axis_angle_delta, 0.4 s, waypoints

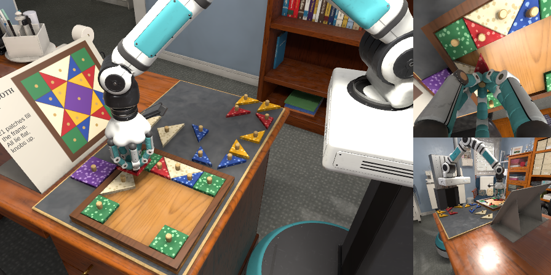R 606 213 104, -1 -1 -100, -3 100 -1, 9, tips 0 -12 147, 12 -3 146, 8 10 146, -7 11 147, -12 -4 146. Base. Camera 241 770 704, 23 -74 -63, -95 -30 1

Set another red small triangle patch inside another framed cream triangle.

position: 1.7 6.2 -2.1; rotation: 0.47 -0.57 -0.68 0.4; gripper: 0.0; thumb: 0.0 1.2 -0.7; index: -1.5 0.4 -1.0; middle: -1.0 -1.2 -0.9; ring: 0.9 -1.6 -1.1; little: 1.6 0.4 -1.0
base: 0.0 0.0 0.0
